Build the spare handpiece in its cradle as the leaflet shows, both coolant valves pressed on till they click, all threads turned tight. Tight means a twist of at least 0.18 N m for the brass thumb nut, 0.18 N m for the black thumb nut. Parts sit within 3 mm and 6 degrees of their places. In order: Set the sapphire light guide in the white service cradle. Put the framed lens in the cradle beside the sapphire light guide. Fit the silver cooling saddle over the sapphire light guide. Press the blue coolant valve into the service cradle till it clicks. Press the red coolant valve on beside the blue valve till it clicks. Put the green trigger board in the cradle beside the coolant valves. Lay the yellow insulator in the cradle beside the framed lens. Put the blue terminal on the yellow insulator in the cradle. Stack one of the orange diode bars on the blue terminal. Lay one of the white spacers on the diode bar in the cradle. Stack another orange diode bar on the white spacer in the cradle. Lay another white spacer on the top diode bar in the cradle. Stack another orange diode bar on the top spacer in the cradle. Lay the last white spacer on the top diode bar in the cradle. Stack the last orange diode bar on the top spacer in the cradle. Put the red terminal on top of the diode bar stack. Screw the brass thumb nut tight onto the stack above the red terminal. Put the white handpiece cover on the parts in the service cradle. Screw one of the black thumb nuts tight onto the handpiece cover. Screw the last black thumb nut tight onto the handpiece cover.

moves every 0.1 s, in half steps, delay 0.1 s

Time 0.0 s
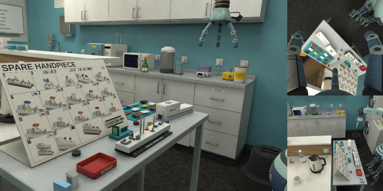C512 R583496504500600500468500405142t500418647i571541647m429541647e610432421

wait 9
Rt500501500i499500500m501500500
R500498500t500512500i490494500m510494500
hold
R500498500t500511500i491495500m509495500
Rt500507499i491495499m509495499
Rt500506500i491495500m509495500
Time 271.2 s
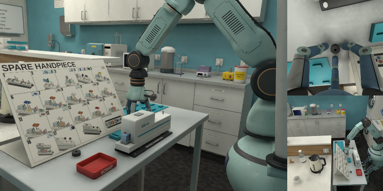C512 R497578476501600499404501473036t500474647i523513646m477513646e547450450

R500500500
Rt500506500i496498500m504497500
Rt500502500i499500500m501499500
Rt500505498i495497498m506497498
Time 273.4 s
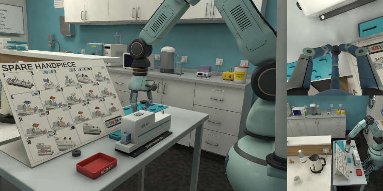C512 R499567472501600500401501486020t500483646i516509646m484509646e556442444

R534466435501566498500
R534470435500568500500
R534472435500568500500
R533474439500562500500
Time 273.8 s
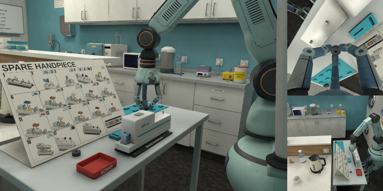C512 R507556456501600501408500540019t500483646i516509646m484509646e568435436

R528478446500554500500
R519484462500540500500
R511490478498524499500
R505496491498512499500i489495495m512492494
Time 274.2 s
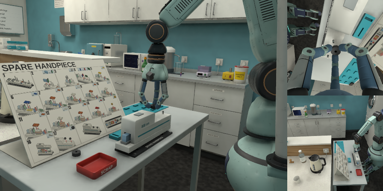C512 R513552445501600502431499572019t500483646i516509646m484509646e576431431

R501500496
hold
hold
hold
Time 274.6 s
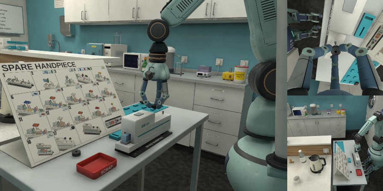C512 R514551443501600501435500576020t500483646i516509646m484509646e577431431

R500504500
R500506500
R500508500
R500510500
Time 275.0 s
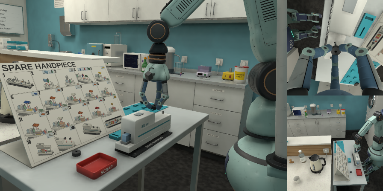C512 R514552443501600501435500576020t500483646i516510646m484509646e577431431

R500512500
R500510500498500501500
R500510500
R501510498
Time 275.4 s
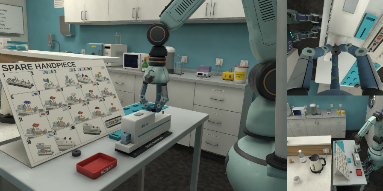C512 R514554443501600500435501576020t500483646i516510646m484509646e575432432

R501510498
R500510500
R500508500
R500506500
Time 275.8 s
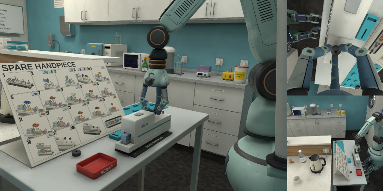C512 R514557443501600500435501576020t500483646i516510646m484509646e574432432

R500504500m513494494
R500504500
R500506500
R500508500
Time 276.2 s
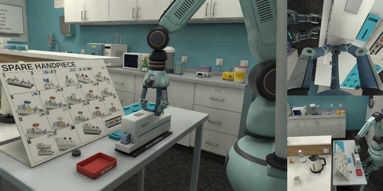C512 R514558443501600500435501576020t500484646i516510646m484509646e573433432

R500508500
R500508500
hold
R500500500
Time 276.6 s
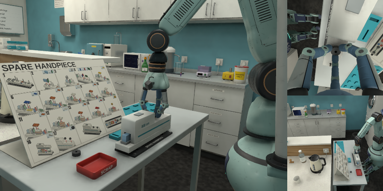C512 R514559443501600500435501576019t500484646i516510646m484509646e572433432

hold
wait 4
R500500500500506500500i489494495m513492493
R499500502498532501500t500513494i484491491m518489489
R499500504494562505500t500514493i483490490m519489488
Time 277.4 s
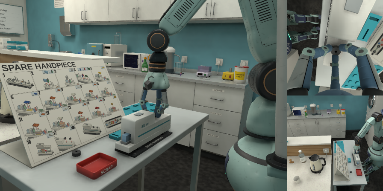C512 R514559443501600500439501579019t500484646i516509646m484510646e572433432

R499500504493586504500i482491490
R499500504491600502500i482493490
R499500504490608499500i481494490m516488490
R499500504488610499500
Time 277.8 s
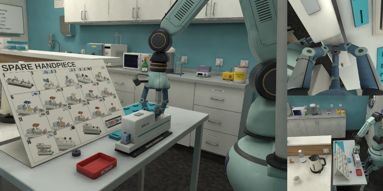C512 R514559443497600495500505600019t500483646i517507646m486509645e573433433

R499498504490610497500
R501498502493608494500
R499500502494608492500i482495491
R499500502494608492500t500512494i486496494m513492493
